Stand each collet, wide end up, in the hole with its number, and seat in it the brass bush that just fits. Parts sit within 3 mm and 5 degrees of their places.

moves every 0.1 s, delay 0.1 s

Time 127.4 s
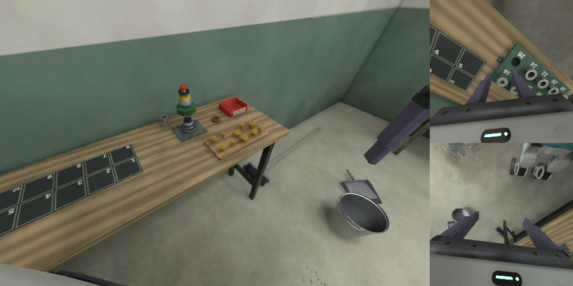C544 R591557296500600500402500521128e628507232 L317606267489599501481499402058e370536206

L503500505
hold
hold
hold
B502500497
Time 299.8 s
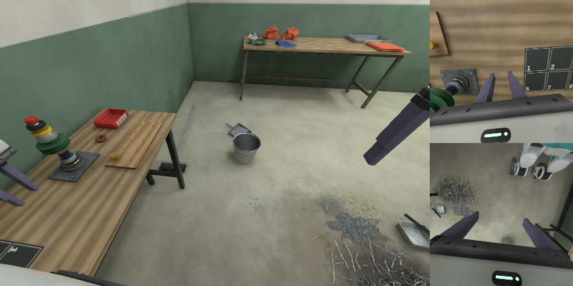C544 R591558296500600500402500521128e629508233 L364611311500600500496500400037e363537236

L532500536
L532500539
L530500540
L528500542
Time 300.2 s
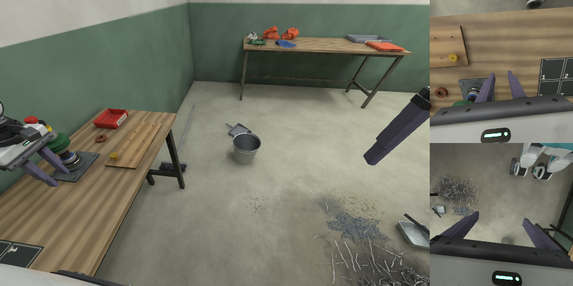C544 R591558296500600500402500521128e628508233 L380611330500600499496499400037e365537254

L524500544
L520500545
L516501547e520498545
L512502548501501500500e524498544
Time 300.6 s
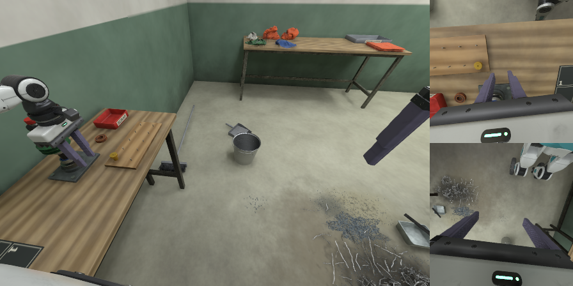C544 R591558296500600500402500521128e629509233 L387611348500600499496499400037e373537275

L509505542e524500539
L507509534
L504512520
L501514507
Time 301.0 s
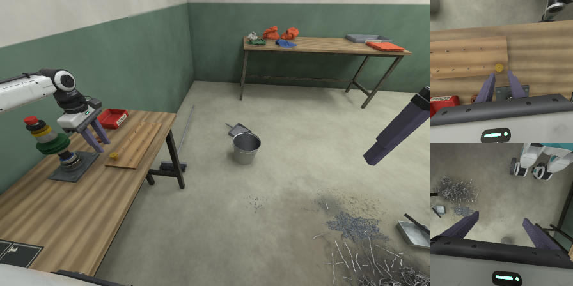C544 R591558296500600500402500521128e628508233 L391614363500600499495499400037e382538289

L499509501
L499503500
hold
hold
hold
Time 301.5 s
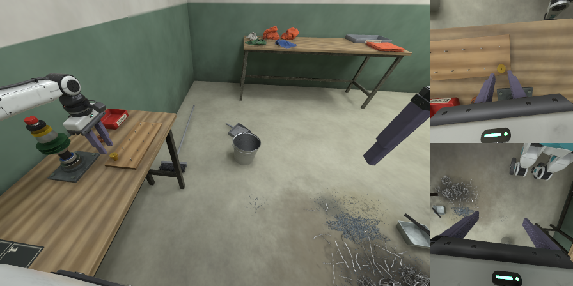C544 R591558296500600500402500521128e628508233 L390617363500600500495500400037e383539289

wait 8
L504506499
L507513498
L506516499
L503516499
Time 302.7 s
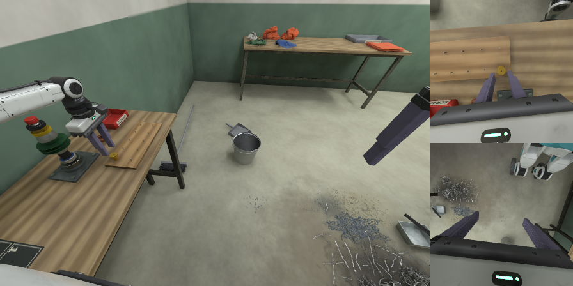C544 R591558296500600500402500521128e628508233 L392620363500600500495500400037e383540289

L502515500
L501513500
L500507500
hold
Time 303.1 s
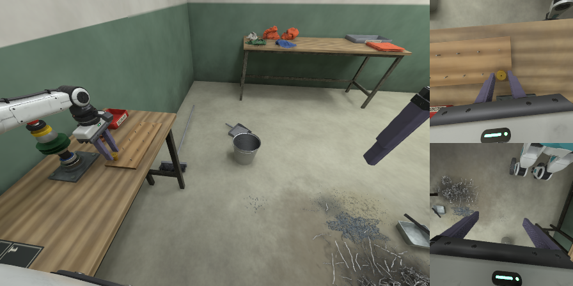C544 R591558296500600500402500521128e629508233 L393627362500600500495500400037e384542290

L500500500
L500500500500500500463
hold
hold
hold
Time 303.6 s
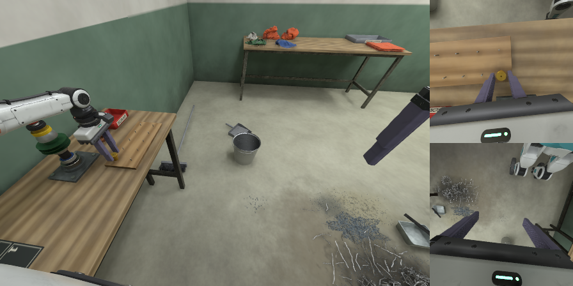C544 R591558296500600500402500521128e629508233 L393627362500600500495500400028e384542290

hold
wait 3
L500489500
L499477499
L498465497
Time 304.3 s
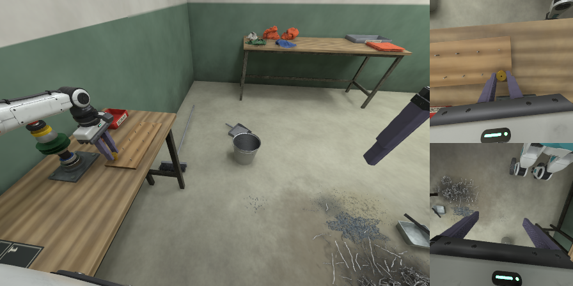C544 R591558296500600500402500521128e629508233 L393623362500600500495500400028e383540289

L496458493
L489463481
L481473469
L476486460
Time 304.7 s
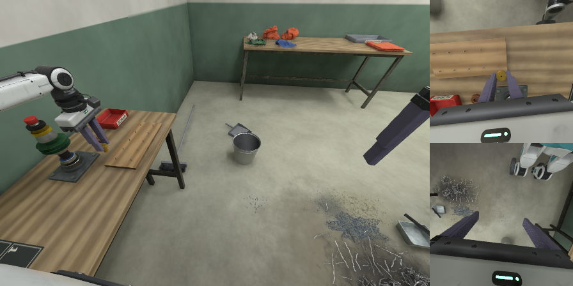C544 R591558296500600500402500521128e628508233 L388606354500600501495501400028e375536280

L474495456
L474499455499500500500
L474500455
L473500455
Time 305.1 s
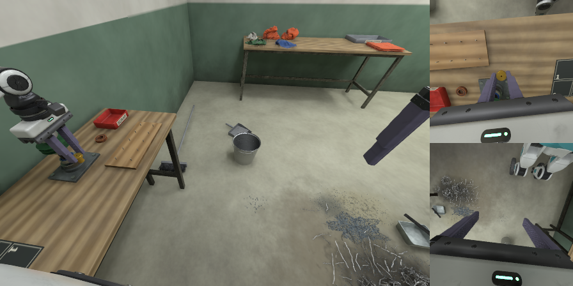C544 R591558296500600500402500521128e629508233 L376605334500600501495501400028e366536260

Re500500500 L473500455e490504455
L474500455
L474500455
L473500454
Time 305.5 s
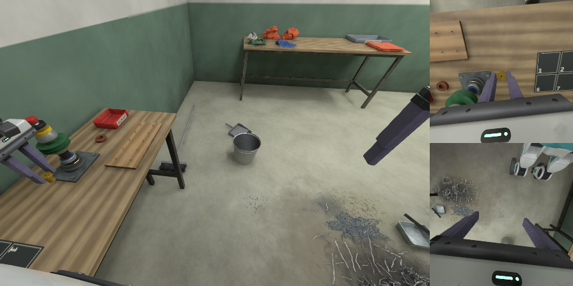C544 R591558296500600500402500521128e629508233 L366605317500600501495501400028e363538239

L473499455
L474499457e505505460
L477500461
L483500470
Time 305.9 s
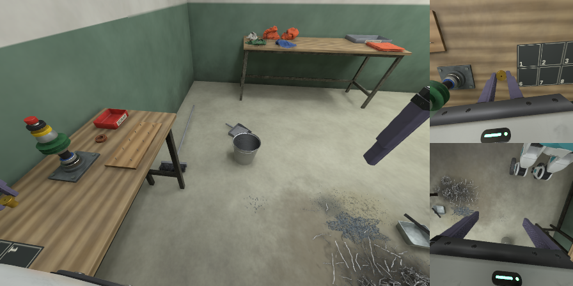C544 R591558296500600500402500521128e629508233 L354605297500600501495501400028e365540221

L488500480
L494499491
L498499498
hold
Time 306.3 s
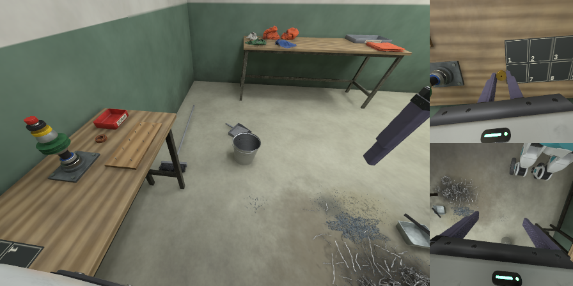C544 R591558296500600500402500521128e629509233 L350605290500600500495500400028e366539216

hold
B498500503
B493500510
B485500519
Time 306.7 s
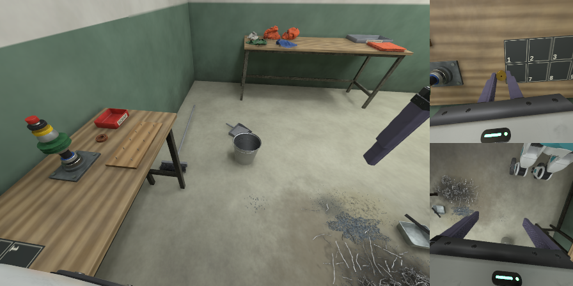C544 R591558296500600500402500521128e628508233 L350605289500600500495500400028e366539216

R499499499 L499500498 B477499530
B470499540
B463499549
R499500500 L500500499 B457498556
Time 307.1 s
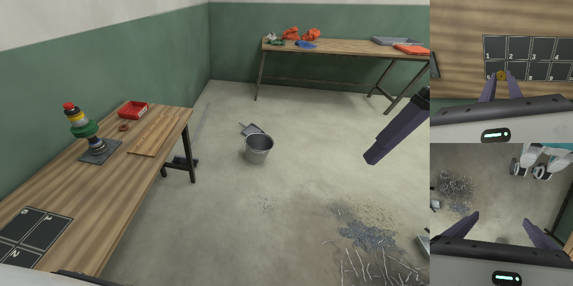C544 R591558296500600500402500521128e628508233 L350605289500600500495500400028e366539216

B453497563
L500499498 B449496569
B446496573
B444496575
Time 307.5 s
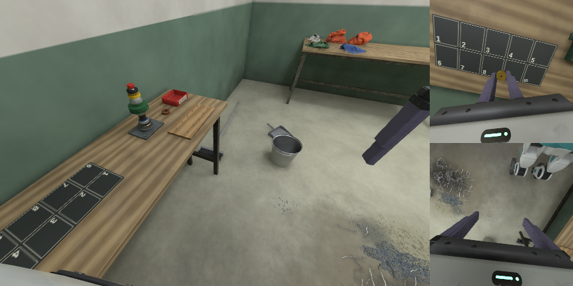C544 R591558296500600500402500521128e628508233 L350605289500600500495500400028e366539216

B443496577
B443496577
B444496576
B446496573
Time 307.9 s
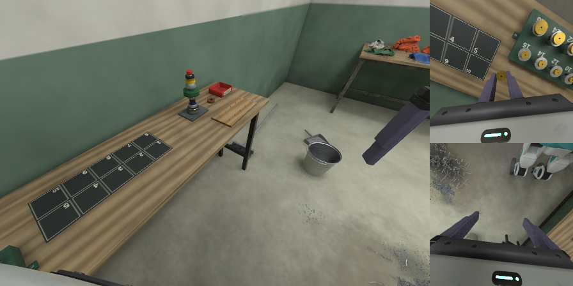C544 R591558296500600500402500521128e630508233 L350605289500600500495500400028e367539223

B449497569
B453497563
B458498556
L501499501 B464498548
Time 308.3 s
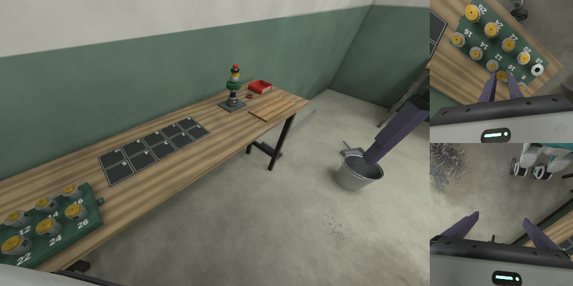C544 R591558296500600500402500521128e629508234 L350605289500600500495500400028e367539216

B470499540
B477500531
R501500500 B485500520
L501500502 B493500510
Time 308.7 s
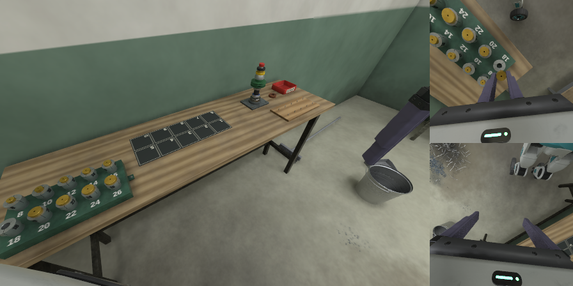C544 R591558296500600500402500521128e629508233 L350605289500600500495500400028e367539217

R502501501
hold
hold
hold
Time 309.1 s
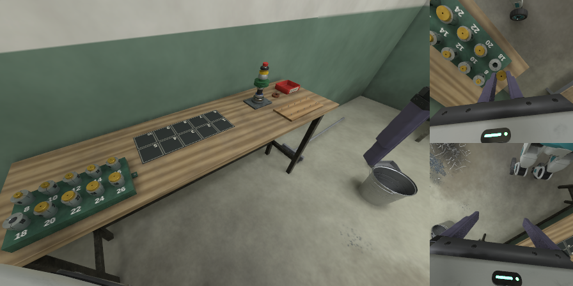C544 R591558296500600500402500521128e629508233 L350605289500600500495500400028e366539216

hold
hold
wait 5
L507504506
L513508512
